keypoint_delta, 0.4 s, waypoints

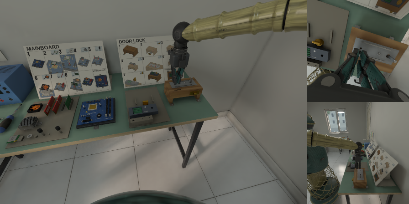R 124 407 623, -1 100 -1, 98 1 21, 8. Camera 1343, 0 68 73, 100 0 0

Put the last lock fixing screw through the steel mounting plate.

R503501504508501503493501500
